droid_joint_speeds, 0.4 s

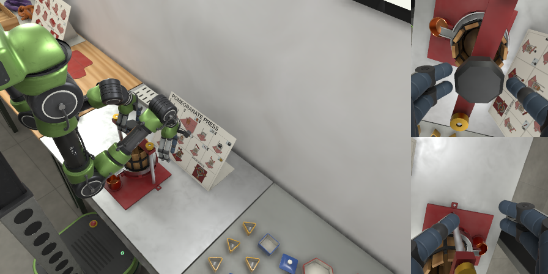R joints 12 -6 129 8 -102 150, 386 -304 312, -27 -18 -95, -90 -30 31, 45, tips 0 -32 146, 12 30 147, -12 31 147. L joints -54 7 114 -36 -100 -129, 384 -89 325, 0 0 -100, 99 17 0, 61, tips 0 40 145, 12 -39 147, -12 -39 147. Torso joints 825. Base. Camera -143 -861 1291, 53 39 -75, 65 -76 6

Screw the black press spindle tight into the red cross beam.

[0.00, 0.00, 0.00, 0.00, 0.00, 0.00, 0.64, 0.000, 0.000, 0.000, 0.000, 0.000, 0.000, 0.000, 0.000, 0.000, 0.09, 0.11, -0.12, 0.06, -0.25, 0.24, 0.57, 0.000, -0.012, 0.000, 0.000, 0.012, 0.000, 0.000, 0.012, 0.000, 0.000, 0.000, 0.000, 0.000]
